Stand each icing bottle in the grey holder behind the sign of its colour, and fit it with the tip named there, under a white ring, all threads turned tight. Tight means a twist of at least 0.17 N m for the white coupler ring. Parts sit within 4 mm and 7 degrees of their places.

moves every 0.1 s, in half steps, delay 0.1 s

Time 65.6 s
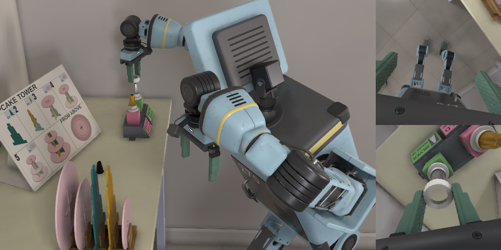C531 R449728723500600499453500412038e522686702 L509689519500600500446500584110e556657462

R501520499
R501532499
R501542499501500501500
R500542500
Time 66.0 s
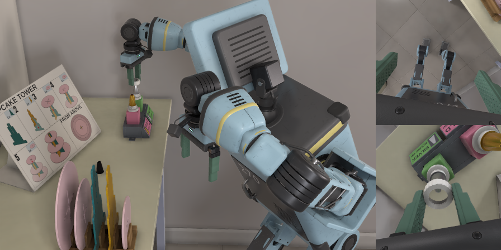C531 R449732723500600499453500412038e522687703 L509689519500600500446500584110e556657462

R500534500
R500528500
R500524500
R500518500
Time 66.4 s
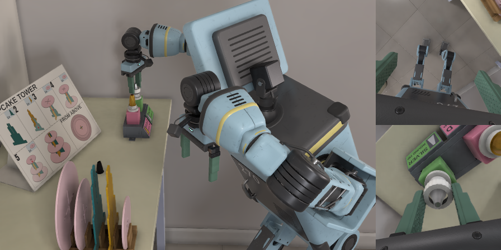C531 R449740723500600500453500412038e523689703 L509689519500600500446500584110e556657462

R500516500
R500516500
hold
hold
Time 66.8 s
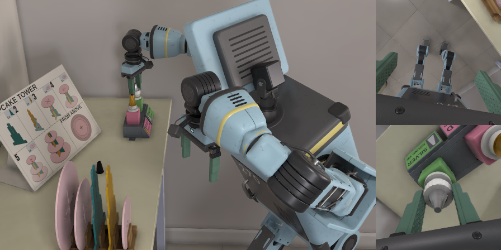C531 R449741723500600500453500412038e524689703 L509689518500600500446500584110e556657462

hold
R499506501500544500500
R499506501499588499500
R500506500501602499500
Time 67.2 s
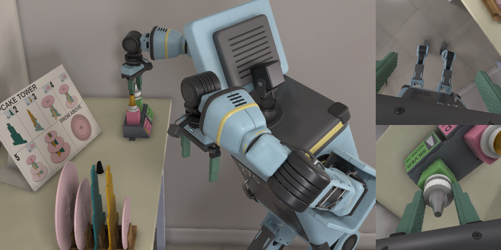C531 R449743723500600500442500419038e524689703 L509689519500600500446500584110e556657462

R500506500501604499500
R500506500499606499500e499496499
R500506500500604497500
R500506500500606497500
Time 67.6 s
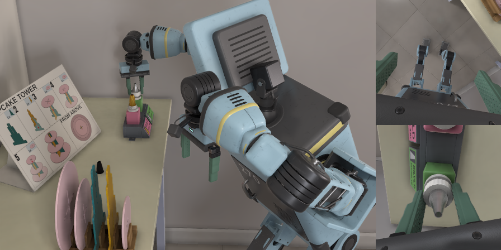C531 R449743723499600500401499483038e524687703 L509689519500600500446500584110e556657462

R500506500500606497500
R500506500500604497500
R500506500500606497500
R499506499500606497500
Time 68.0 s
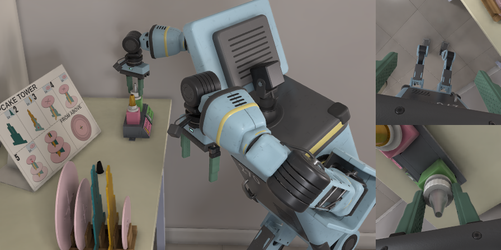C531 R449743723499600500419499558038e524684702 L509689519500600500446500584110e556657462

R499506499500606497500
R500506500500606497500
R500506500499606499500
R500506500499606499500e494490497
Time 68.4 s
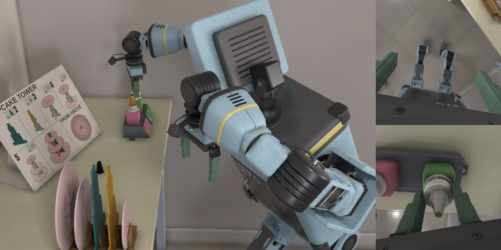C531 R449743722499600500485499599038e523680701 L509689519500600500446500584110e556657462

R499506499500604497500
R499506499500604497500
R499506499499606499500
R500506500499606499500
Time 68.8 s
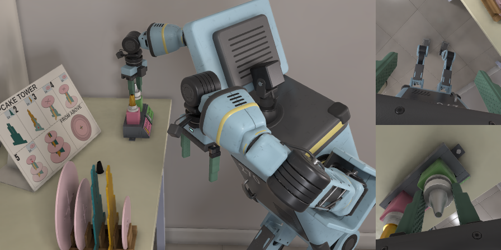C531 R449743722499600501560500580038e522676700 L509689519500600500446500584110e556657462

R500506500499604499500
R500506500500604497500
R500506500500606497500
R500506500499608499500
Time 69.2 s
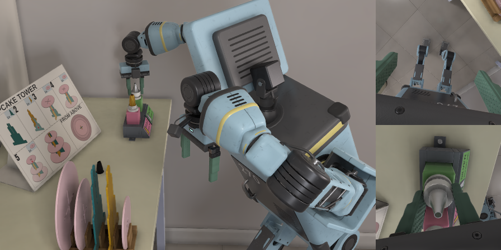C531 R449743722500600501599500515038e520672698 L509689519500600500446500584110e556657462

R500506500499606499500
R500506500500606497500
R500506500500606497500
R501506501500604497500
